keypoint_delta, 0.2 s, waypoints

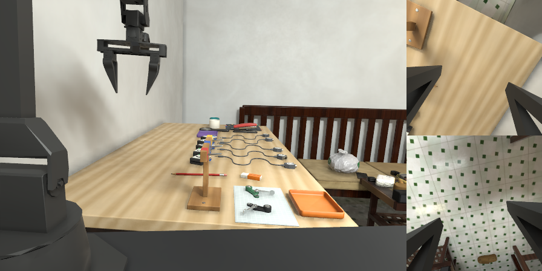R 720 25 671, -4 100 5, -100 -4 -1, 66. L -164 11 637, -4 100 -3, -100 -4 -6, 66. Camera 278, 0 18 98, 100 -2 0

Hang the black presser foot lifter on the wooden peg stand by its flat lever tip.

L544490486493497526491503490
